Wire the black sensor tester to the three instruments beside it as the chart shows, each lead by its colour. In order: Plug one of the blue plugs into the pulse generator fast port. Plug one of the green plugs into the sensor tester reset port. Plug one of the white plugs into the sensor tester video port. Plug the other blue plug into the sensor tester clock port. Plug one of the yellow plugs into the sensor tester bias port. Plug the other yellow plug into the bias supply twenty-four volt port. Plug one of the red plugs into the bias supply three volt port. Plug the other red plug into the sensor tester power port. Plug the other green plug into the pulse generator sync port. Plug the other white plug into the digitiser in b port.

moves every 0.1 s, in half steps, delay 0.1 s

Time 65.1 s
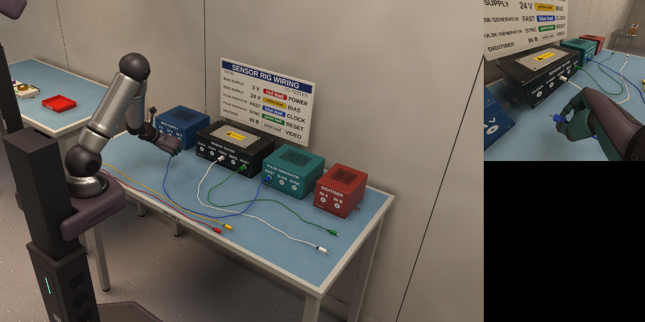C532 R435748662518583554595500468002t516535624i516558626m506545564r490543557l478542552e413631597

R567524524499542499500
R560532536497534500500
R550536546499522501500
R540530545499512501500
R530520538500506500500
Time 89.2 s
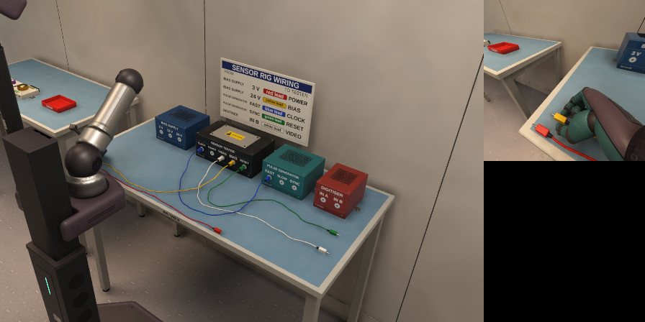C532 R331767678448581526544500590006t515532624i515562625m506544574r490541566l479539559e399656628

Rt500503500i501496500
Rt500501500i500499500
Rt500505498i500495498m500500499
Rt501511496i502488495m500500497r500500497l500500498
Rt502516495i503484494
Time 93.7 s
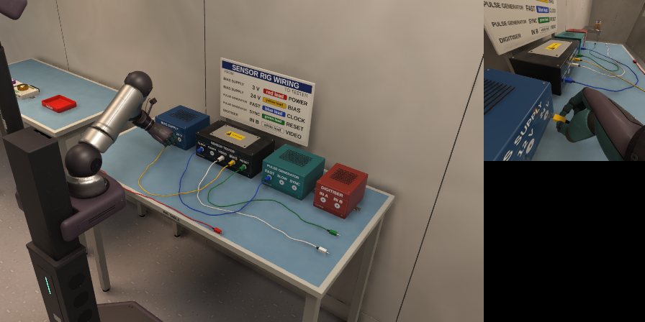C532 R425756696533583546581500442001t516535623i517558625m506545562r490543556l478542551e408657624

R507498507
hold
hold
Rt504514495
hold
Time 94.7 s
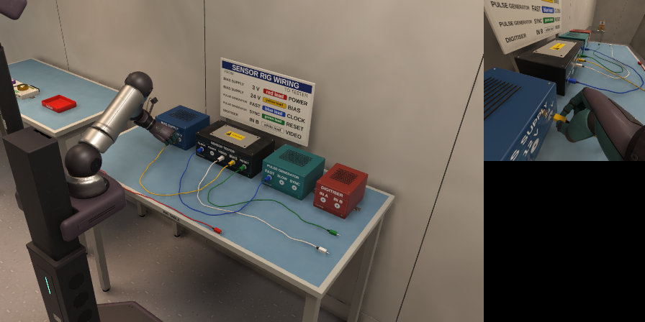C532 R426756698531583547584500446000t517537623i516558625m506545563r490543557l478542551e408658624

R507498516
R507498518503492500500
R507498518
R507498521
R509498525t503532483i507466481m500500499
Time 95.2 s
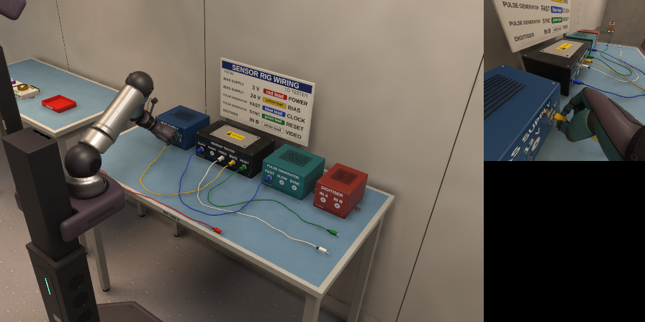C532 R427756699527583549588500452000t516537623i516559625m506545563r490543556l478542551e409657623

R509498528
hold
hold
hold
R501498510
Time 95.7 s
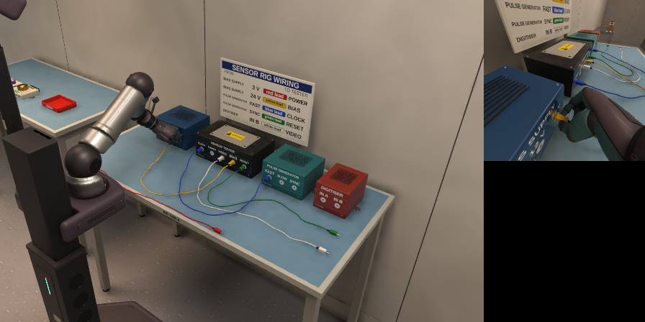C532 R428756701527583549587500451000t513539622i515560625m507545562r490543556l478542551e409658624

R500498506
R500498500
R499498496
hold
R499498499500498500500
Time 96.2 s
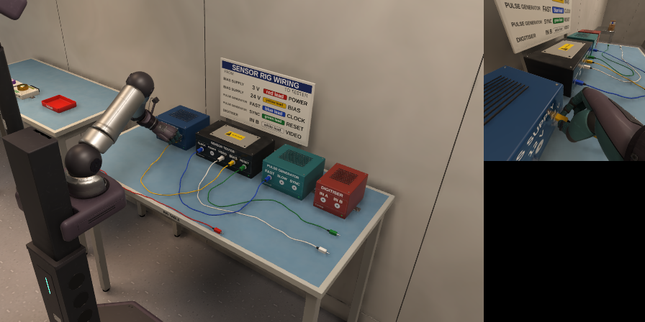C532 R428756700527583549588500452000t514538623i516560625m507545562r490543556l478542551e410657624

hold
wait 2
R500498500t502517494i503481493
R501498501t499500500i500499500
Rt500498500i500502500
R499496499t501496500i500504500
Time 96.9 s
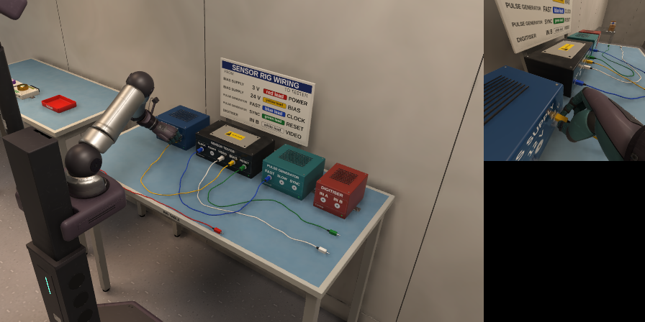C532 R428756700527583549588500452001t513537623i515561626m507545562r490543556l478542551e410657623

R491478489500496500500t501492500i500506499m500500502r500499502l500499501
R477458475500494500500t501492501i500506500m500499507r500497503l500498504
R454444461500482500500i500504500m500499505r500498506l500499503
R432444452500472500500i499500500m500498505r500499504l501499505
R418458453500462500500i500498500m500498504r500500503
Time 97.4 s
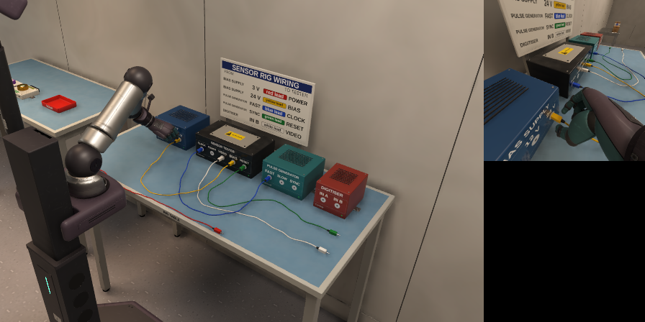C532 R423749697524583551591500458013t514528624i515569626m507544568r490540560l478540554e409651620

R412474455500458500500i500498500r500500502l501499504
R411488462500454500500m500500502r500500502
R412494467500454500500m500500502r500500502l500500502
R413498468501454501500t501499500m500501502r500500502l500500501
R413498468500454503500r500500502
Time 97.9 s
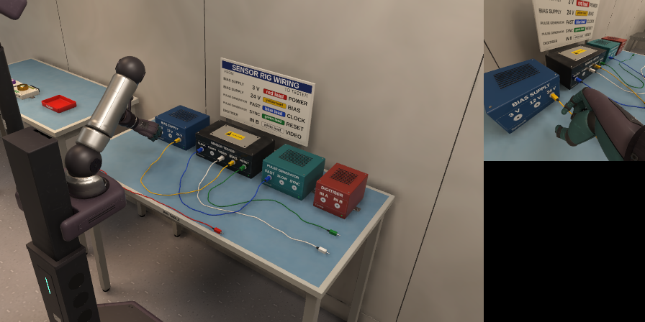C532 R403745689507583556599499489012t514527624i515567626m507542572r490540564l479539559e405639612

R415500470500454503500
R415498470500454500500m500501501e494484486
R414500471500454500500
R414498471501454501500
R414498471501454501500
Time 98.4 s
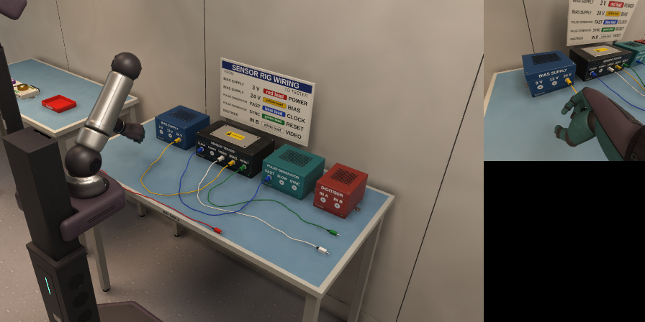C532 R383745683487583555597500524013t515526624i515567626m507543574r490540566l479539559e403635609

R413498468501454501500
R415500470501454501500
R414500471501454501500
R412500472501454501500
R412500472501454501500
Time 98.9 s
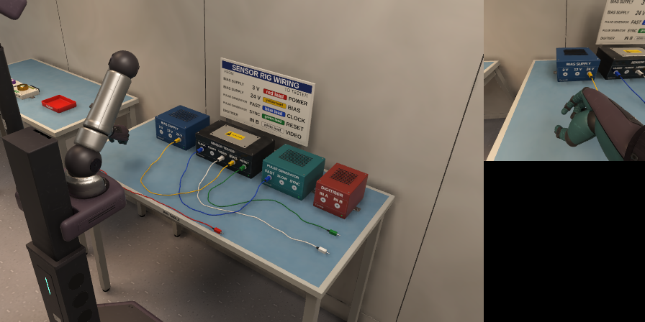C532 R364745677468582547583500555013t515526624i515567626m507543574r490540566l479539559e401633607

R411504474501454501500
R411510474501454501500e504518518
R409518475501454501500e506528528
R412524478501456501500e505536538
R419532482501462501500e498544545
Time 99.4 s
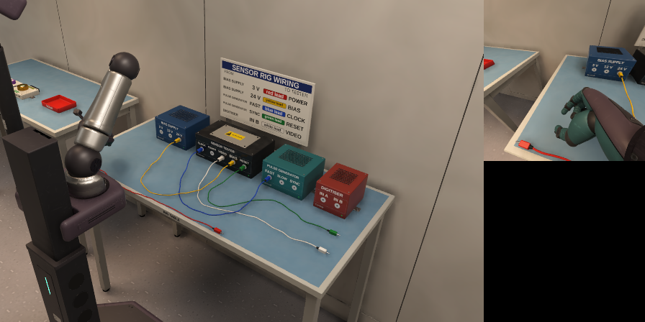C532 R343747672454582534560500580013t515526624i515567626m507543574r490540566l479539559e401635610

R431540488501470501500e496550550
R449542495501482501500e495552548
R466540497500490500500e493546541
R483526500500496500500
hold
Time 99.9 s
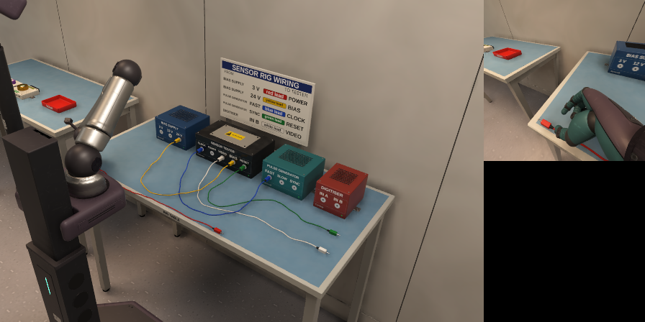C532 R330756670448581526545500589013t515526624i515567626m507543574r490540566l479539559e400645620

hold
R501498496
hold
R497500497
R482510504
R466522512
R458536514500502500500
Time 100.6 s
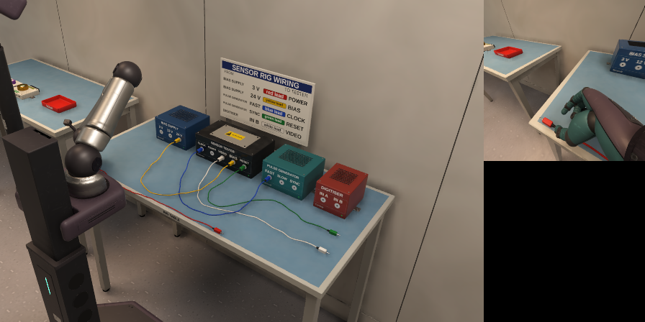C532 R330757670448581526544500590013t515526624i515567626m507543574r490540566l479539559e399648622

R461542514
R472540509
R483534506
hold
hold
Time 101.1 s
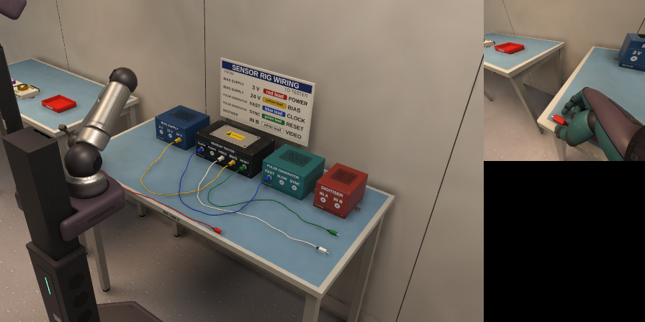C532 R322765673448581526545500589013t515526624i515567626m507543574r490540566l479539559e393657630

R500500497
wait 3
Rt500504500i500495500
hold
Ri500494500
Rt500503500i501494500
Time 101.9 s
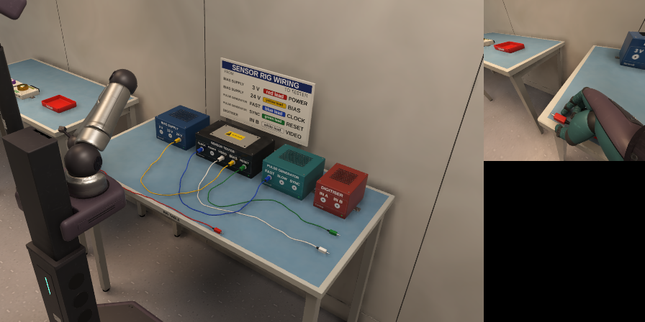C532 R321767674448581526545500589009t515529624i515563626m507543574r490540566l479539559e393658631

Rt500503500i501494500
Ri501494500
Rt499504500
Rt500505499i501494498
Rt501511497i502488495m500500497r500500497l500500498
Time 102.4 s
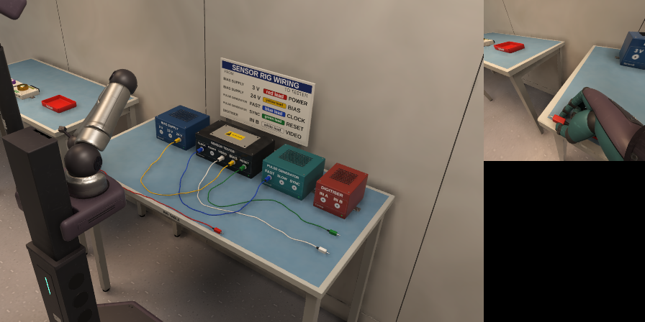C532 R321767674448581526545500589004t515532624i516557626m507543574r490540566l479539559e393658631

Rt502516494i503483492
R501496499m500500497r500500497l501500497
R501478499500502500500t502517494i503483493m500500497r500500497
R506458500500506500500i502484494m500500497r500500497l501501497
R516434504500516500500m500500497r500500497
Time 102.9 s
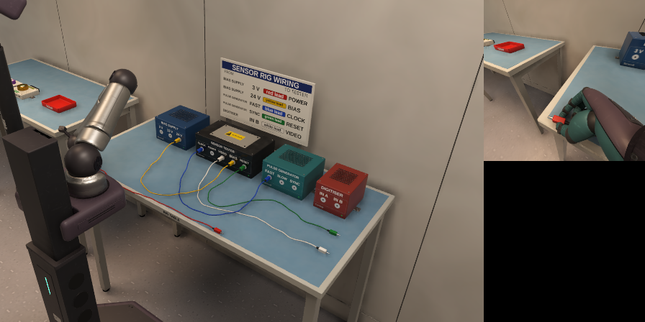C532 R322766674448581526545500589001t515533624i518555625m507543570r490540562l479539556e393657630

R527422507500526500500
R538428510500536500500t504516495i502483493m500500497r500501497l500500498
R544444512500542500500e491458472
R548462514500546500500
R548472517500546500500m500501498r499501498l500501498
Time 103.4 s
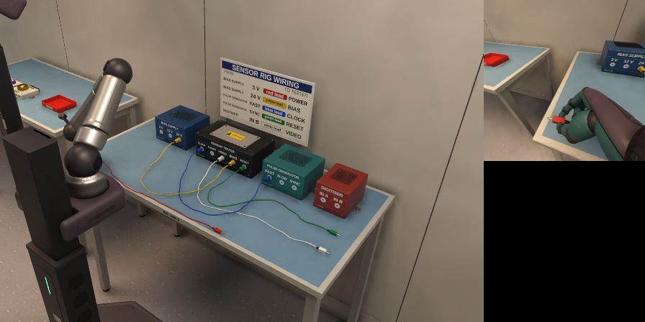C532 R328752676454581536562500579001t514534624i518556626m507544566r491541558l479540553e391645622

R550480515501546499500
R554484517501546499500
R558488518501546499500t505516495m500501499r500502499l500501499
R561490521500546500500
R564492524500546500500
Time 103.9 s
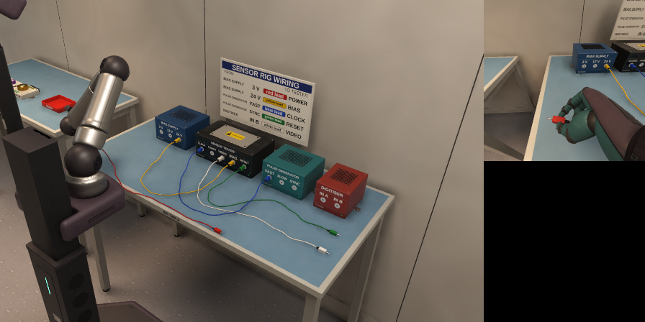C532 R340748681469581550585500553001t515534624i519556626m507545564r490542556l478541551e389642621

R567494524500548500500
R570494526500548500500
R572496526500546500500
R574496528500546500500
R577498528500546500500t505517495
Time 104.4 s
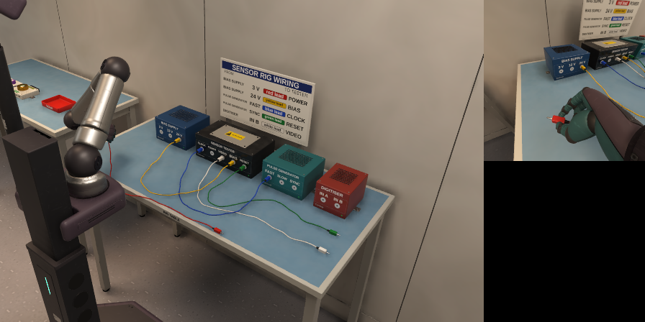C532 R355747687488581557598500520002t516534624i519556626m507545563r490543555l478542551e390644622

R578500529500546500500
R581500532501546499500e514530517
R582502533501548499500
R582504533500548500500
R581504535500546500500
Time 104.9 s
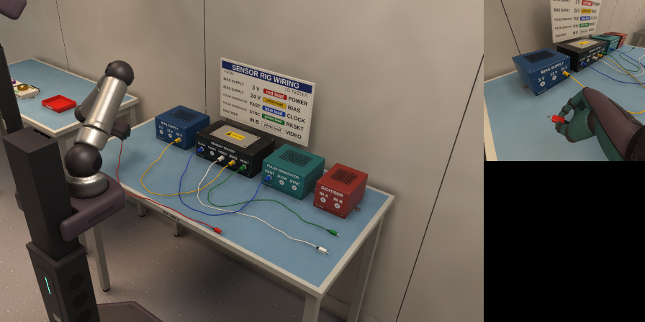C532 R373747694509581558599500485002t517534624i519556626m507545563r490543555l478542551e392649625

R579508536500546500500
R578516540499544499500
R575524543499542499500
R564532549499532501500
R551536551499522501500
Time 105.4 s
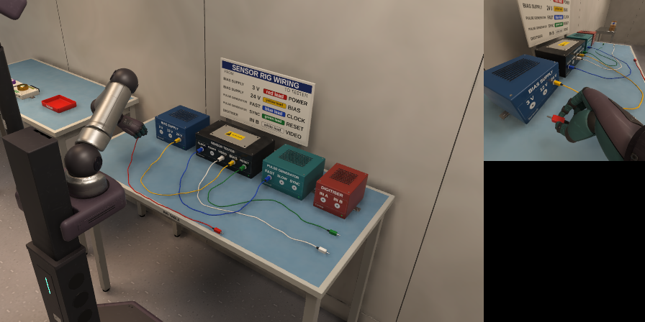C532 R391750702528582551588500453002t517534624i519556626m507545563r490543555l478542551e394658630

R539528546500512500500t505517494
R530518538
R519506524
hold
hold
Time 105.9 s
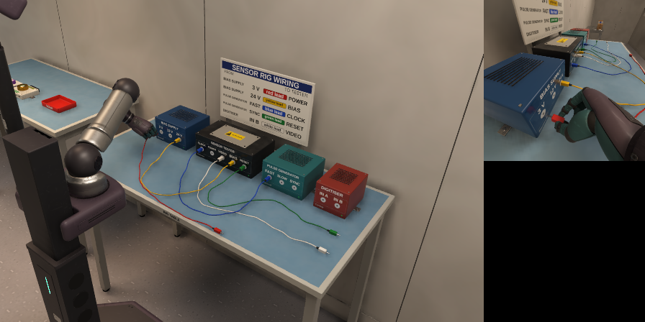C532 R400756712532582547583499444002t519533624i519556626m507545563r490543555l478542551e393669635

hold
hold
hold
R504500499497496503500
R507500499496492504500
R510500501
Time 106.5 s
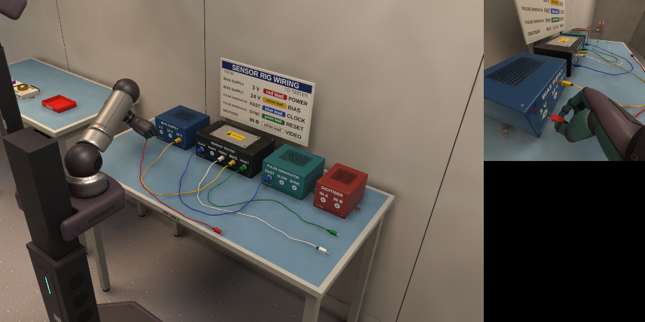C532 R400756713531583547583500445002t519533624i519556626m507545563r490543555l478542551e393669635

R509498503497496503500
R507498504
R506498506
hold
hold
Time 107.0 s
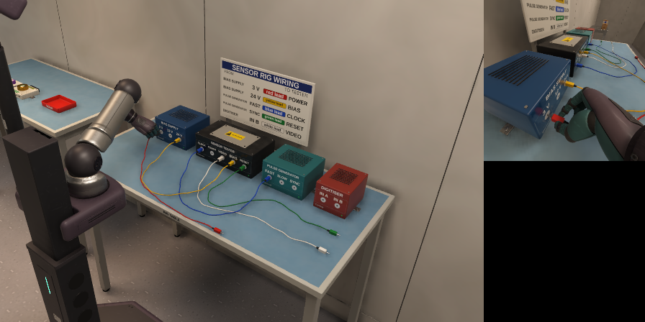C532 R402756714529584546585500447002t519533624i519556626m507545563r490543555l478542551e395669635

R501498499
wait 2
R503498503501496499500t503526489i503474487r500500501l500500501
R504498507501492499500t504535482i505466480
R506498508500490500500t504535482i506465480
R507498510500490500500t505535482
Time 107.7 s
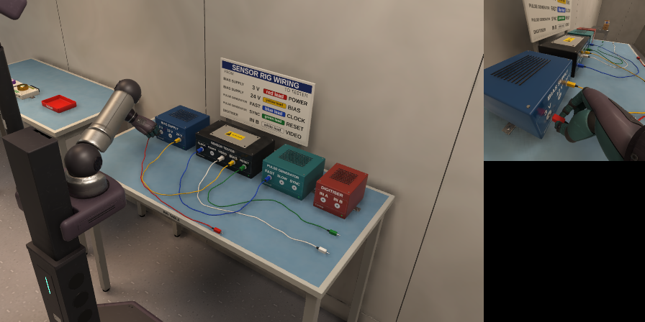C532 R402756714528584547585500448001t518534624i517556625m507545563r490543556l478542551e395669635

R507498513r500500499l500500499
R509498517t504533483i508464479
R509498517
R510498518
R510498521t501533483i508462478l501500500
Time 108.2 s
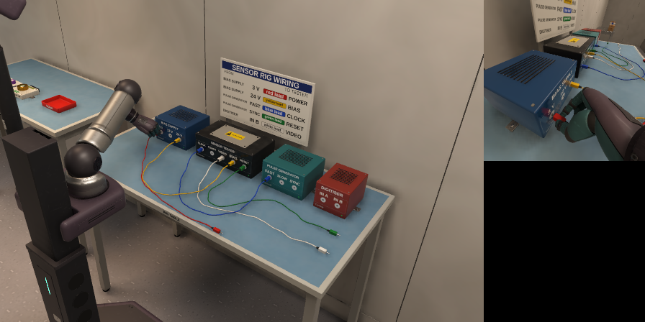C532 R402756716526584547588499452000t519536623i516557626m507545563r490543556l478542551e395670635

R510498524
R510498524
hold
hold
hold
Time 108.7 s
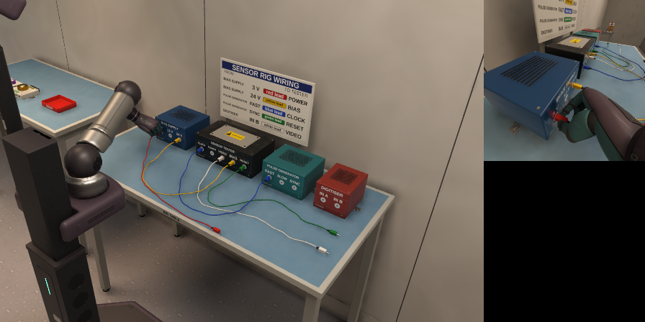C532 R404756718527584547588499452000t514538622i515559627m507545563r490543556l478542551e395671635

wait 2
R503500506
R501500501
R501500499
R500498497
R500498497
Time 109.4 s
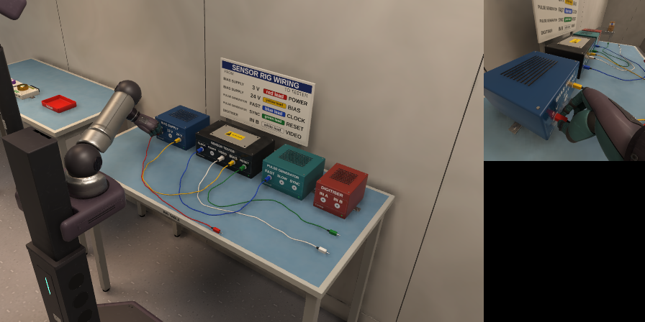C532 R404756718527584547588499452000t514538623i515559627m507545563r490543556l478542551e395671635

R500498497501498501500
hold
hold
hold
R500498500t502517494i504478492
R501498501t499500500i500499500
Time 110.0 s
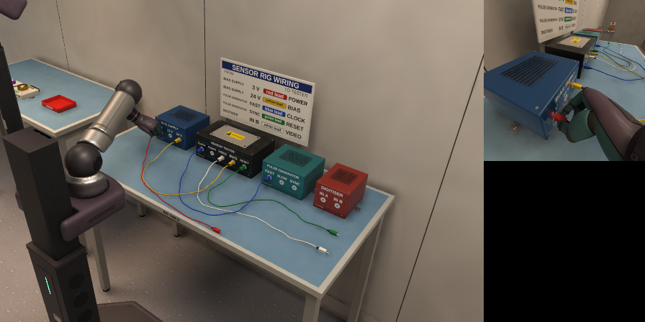C532 R404756718526584548588500452000t515538623i516559627m507545563r490543556l478542551e395670635

Rt500498500i499502500
R501496499t500496499i498504499
R498480484500502500500t501491500i499509498m500500502r500499502l500499501
R498460462500506500500t500490501m500498506r500498506l501497503
R507446431500512500500t500494501i500504499m500499504r500499504l500499504
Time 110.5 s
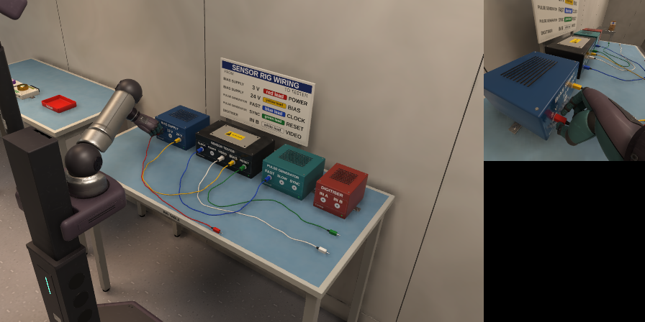C532 R403754717526584548588500452010t515531623i515566626m507545564r490542557l478541551e396669634

R519446404500520500500t500498501m499499507r500497504l500499503
R532458388500526500500i500498500r500499505l500499506
R540470379500532500500m500500505
R547484378500534500500
R550492375500536500500m500500502r500500502
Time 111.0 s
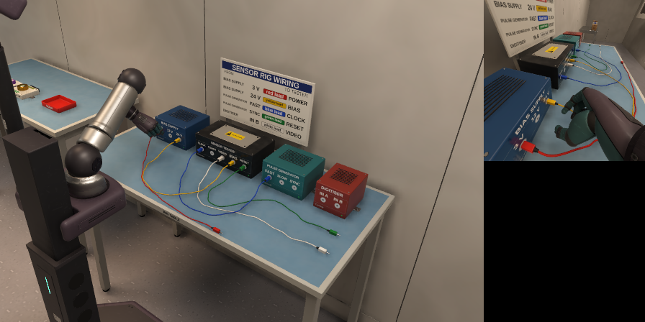C532 R409745696534584543579500438014t515527624i515568625m506543572r490540565l478539559e402655626

R553496375500536500500i500499500
R554498377500538500500
R554498377500538500500
R554500377497538500500
R554500377497536500500
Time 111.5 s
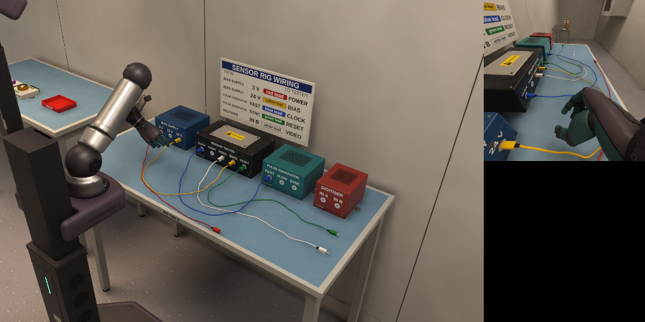C532 R420745669544583533559501419013t515527624i515567625m506543574r490540566l478539559e410646616

R554498379500536500500e538474450
R554498379500536500500
R554498379500536500500
R554500379500536500500
R554500379500536500500
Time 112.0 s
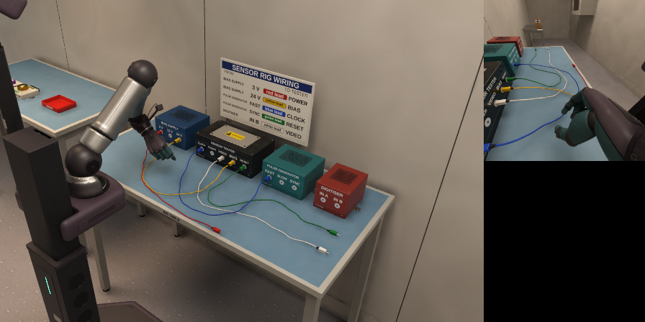C532 R432745643551583520536500407013t515527624i515567625m506543574r490540566l478539559e417640604

R556498378499538499500
R554498379499538499500
R554498379499536499500
R554500379500536500500
R556500378500536500500
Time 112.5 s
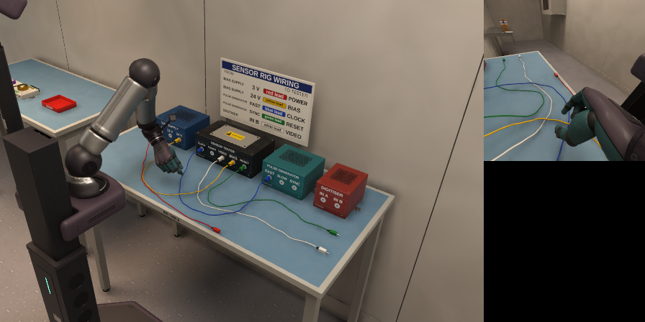C532 R444745616556583505509500400013t515527624i515567625m506543574r490540566l478539559e421634592

R556502378500536500500e519486435
R554504379499536499500
R556506381499536499500
R557508382499534499500
R557512382500534500500
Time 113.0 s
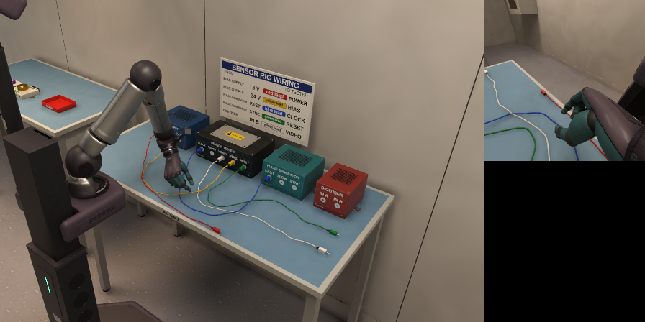C532 R456745590555583490482500402013t515527624i515567625m506543574r490540566l478539559e425631578

R556518386500532500500
R556524392501530499500
R550530406500526497500
R543534425499522499500
R532538447499514499500e538532481
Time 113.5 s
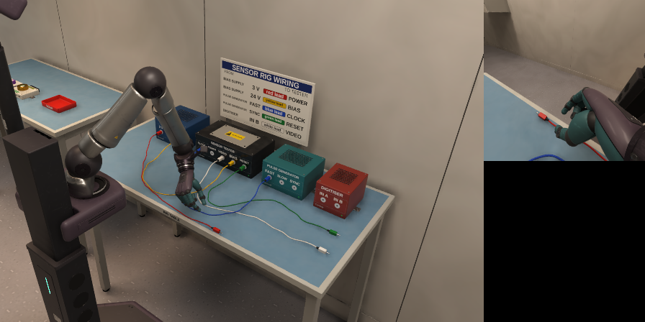C532 R468750566552582478461500408013t515527624i515567625m506543574r490540566l478539559e430632568

R522536466500508500500
R513526482
hold
hold
hold
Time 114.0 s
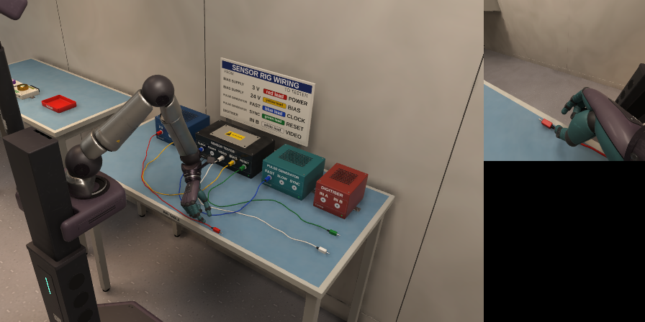C532 R472756560551582475456500410013t515527624i515567625m506543574r490540566l478539559e436638566

hold
hold
R497498500
R496500501
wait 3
R497498497
hold
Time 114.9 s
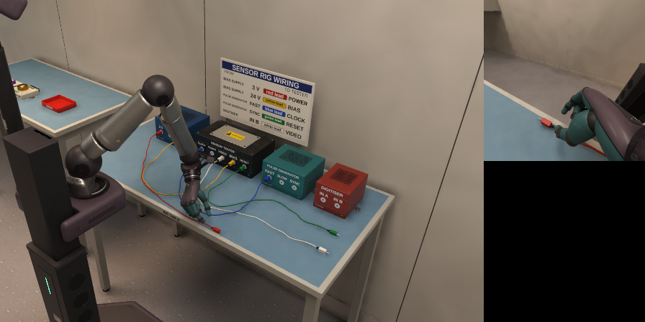C532 R472757560551582475456500410013t515527624i515567625m506543574r490540566l478539559e436638566

R508504494
R525516488
R541532484
R542542483500498500500
R535542484
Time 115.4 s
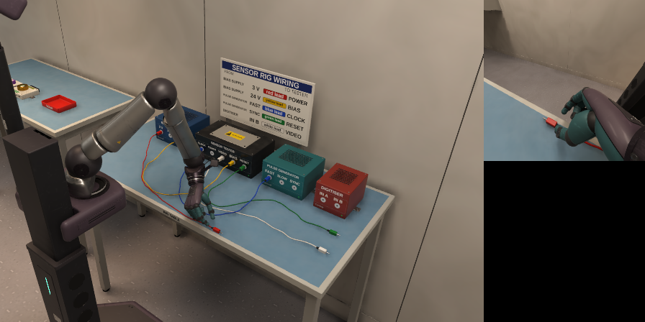C532 R477760559551582475456500410013t515527624i515567625m506543574r490540566l478539559e439640566

R523538489
R511526491
R501516496
R499504499
hold
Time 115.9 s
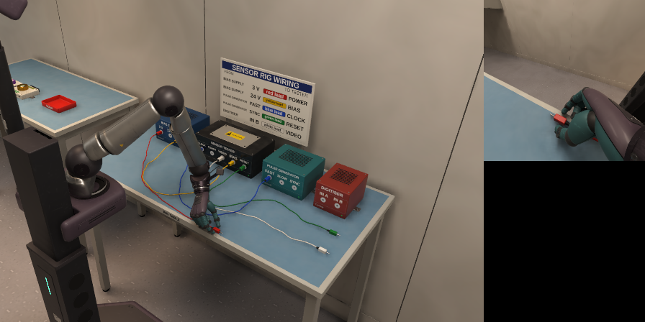C532 R481767557551582475457500410013t515527624i515567625m506543574r490540566l478539559e443646566

hold
Rt500504500i500496500
hold
Ri500495500
Rt499503500i500495500
Rt499503500i500495500
